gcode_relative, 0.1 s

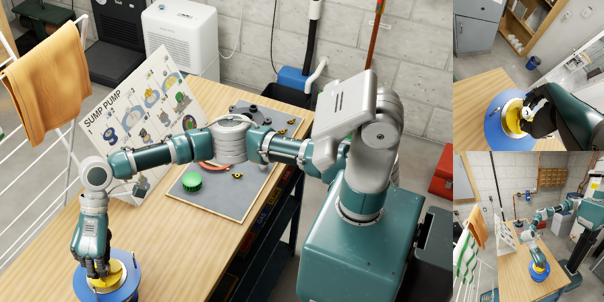R 565 124 146, 0 0 -100, -34 94 0, 25, tips 15 27 124, 24 67 125, 6 67 125, -10 40 66, -22 39 59. Base. Camera -15 620 1194, 33 -64 -70, -89 -45 -1

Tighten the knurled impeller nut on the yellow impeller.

G91 G1 X-0.5 Y0.6 Z-0.2 A0.1 B0.1 C5.4 S23.1
M100 (thumb) 0.1 1.0 0.0
M100 (index) 0.1 1.5 0.1
M100 (middle) 0.0 1.9 0.1
